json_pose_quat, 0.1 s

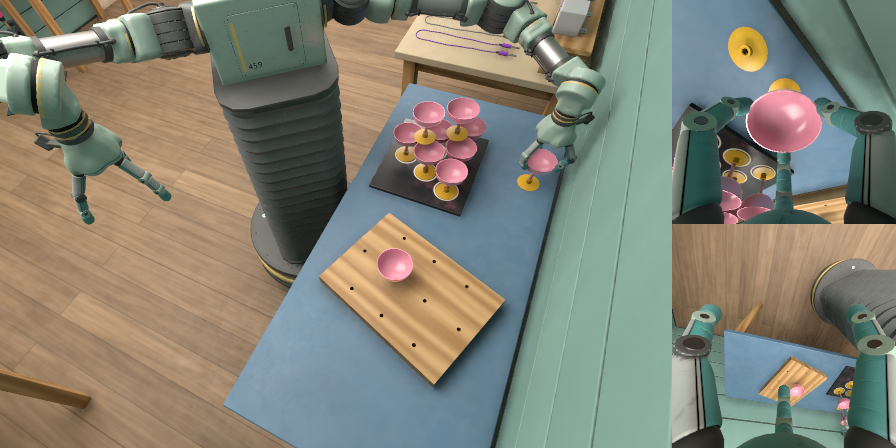R 437 -328 386, 0 0 -100, -57 82 0, 142, tips 0 -82 147, 71 41 147, -71 41 147. L 396 649 101, -1 0 -100, 80 60 -1, 75, tips 0 45 146, 40 -23 147, -40 -23 146. Base. Camera 986 0 952, -54 6 -84, 23 97 -8
{"right": {"position": [0.437, -0.328, 0.386], "rotation": [0.000, -0.300, 0.954, 0.000], "gripper": 0.142, "thumb": [0.000, -0.082, 0.147], "index": [0.071, 0.041, 0.147], "middle": [-0.071, 0.041, 0.147]}, "left": {"position": [0.396, 0.649, 0.101], "rotation": [0.004, -0.448, -0.894, 0.004], "gripper": 0.075, "thumb": [0.000, 0.045, 0.146], "index": [0.040, -0.023, 0.147], "middle": [-0.040, -0.023, 0.146]}, "base": [0.000, 0.000, 0.000]}

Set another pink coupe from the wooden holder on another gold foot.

{"left": {"position": [0.396, 0.649, 0.094], "gripper": 0.061, "thumb": [0.000, 0.039, 0.146], "index": [0.030, -0.019, 0.146], "middle": [-0.030, -0.019, 0.145]}}
